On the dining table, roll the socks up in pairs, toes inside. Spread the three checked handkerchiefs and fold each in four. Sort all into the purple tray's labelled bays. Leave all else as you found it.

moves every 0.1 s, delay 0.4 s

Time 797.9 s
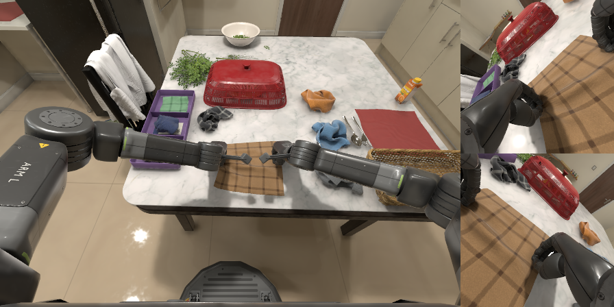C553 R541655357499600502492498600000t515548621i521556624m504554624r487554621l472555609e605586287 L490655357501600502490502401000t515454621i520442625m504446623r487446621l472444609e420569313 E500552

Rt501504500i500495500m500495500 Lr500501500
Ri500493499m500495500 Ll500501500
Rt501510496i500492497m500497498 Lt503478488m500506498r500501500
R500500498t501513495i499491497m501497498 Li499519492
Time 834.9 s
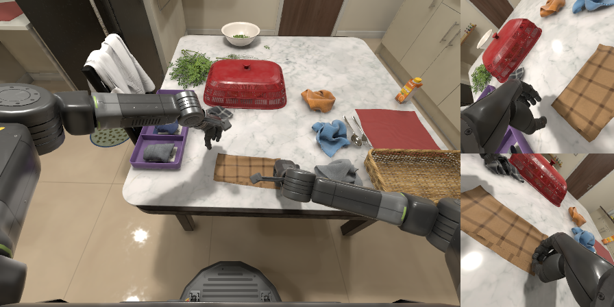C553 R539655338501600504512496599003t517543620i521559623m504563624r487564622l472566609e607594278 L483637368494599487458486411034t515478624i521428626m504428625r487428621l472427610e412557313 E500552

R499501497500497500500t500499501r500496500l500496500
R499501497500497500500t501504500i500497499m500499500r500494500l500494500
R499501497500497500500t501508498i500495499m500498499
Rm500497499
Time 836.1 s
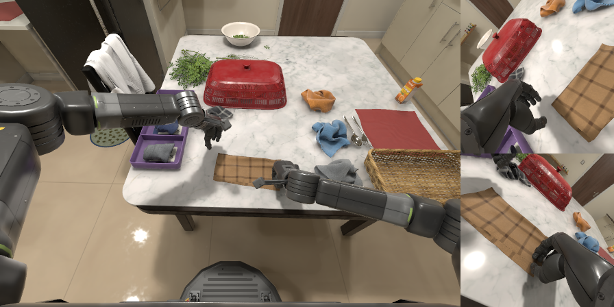C553 R538655337500600505503495600009t516537622i521561624m504562624r487558622l472560609e609593277 L483637368495599487458486411034t515478624i521428626m504428625r487428621l472427610e412557313 E500552

R499496502500504500500t500490500i500507500m500507500r500511500l499511500
R500497503500503500500t500496500i500502500m500502500r500506500l501506500
R501498504500503500500t500493500i500506500m500506500r500508500l501508500
R500498504500503500500t500498500i500502500m500502500r500503500l501503500
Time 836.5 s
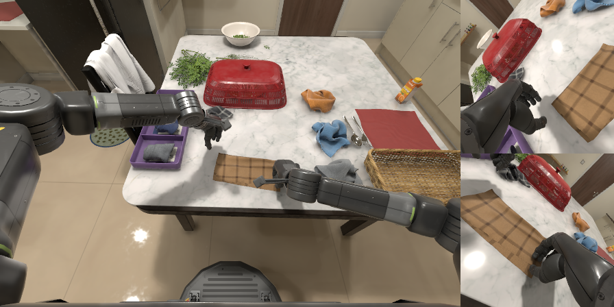C553 R538653337500600504503496600014t515533624i521563625m504563625r487559622l472560609e609592277 L483637368494599487458486411034t515478624i521428626m504428625r487428621l472427610e412557313 E500552

R500498504500504500500t500493500i500507500m500507500r500508500l500507500
R500499503500504499500t500498500i500502500m500502500r500502500l500502500
R500499502500503499500t500493500i500507500m500507500r500506500l500507500
R500499501500503500500t500492500i500508500m500508500r500507500l500508500
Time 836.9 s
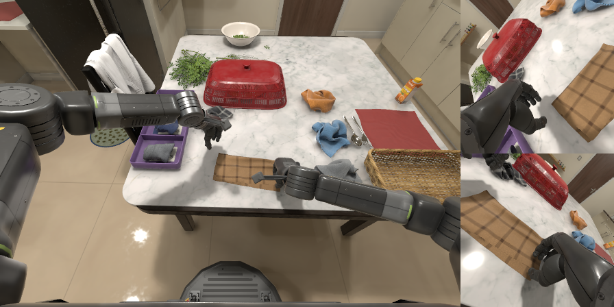C553 R538652338500600504508496600026t515526624i521567625m504567625r487568622l472570609e608593278 L483637368495599487458486411034t515478624i521428626m504428625r487428621l472427610e412557313 E500552

R500500500t500492500r500507500
R500502499
R499504499
R499506499
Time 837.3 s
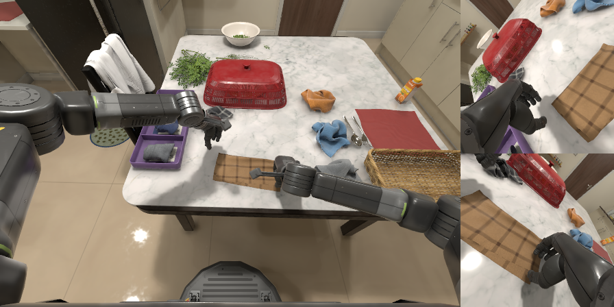C553 R539652340501600504513496599040t515519624i521575625m504575625r487575622l472578610e606594279 L483637368495599487458486411034t515478624i521428626m504428625r487428621l472427610e412557313 E500552

hold
R500501500
hold
hold
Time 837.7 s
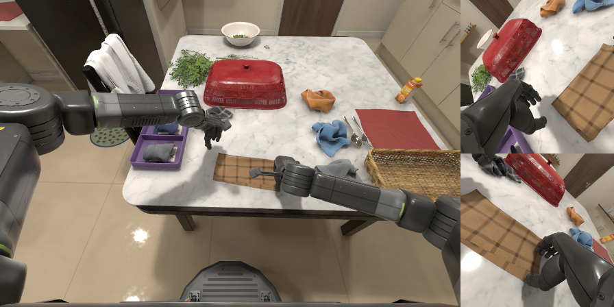C553 R538654340501600504515496599052t515513624i521580625m504580625r487581622l472583610e605595279 L482637368494599487458486411034t515478624i521428626m504428625r487428621l472427610e412557313 E500552

hold
R500500499
R500501499
hold
R500502499
hold
Rt500501500
Rt500502500i500499500m500499500r500499500l500499500
